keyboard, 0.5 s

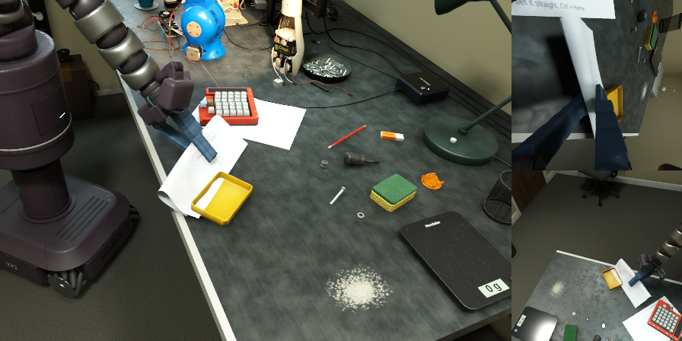R -56 674 836, 65 71 -26, 66 -70 -27, 2. Camera 713, 5 65 76, 100 -8 0

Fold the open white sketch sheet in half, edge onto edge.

> d32 s14 k3 l8 x2
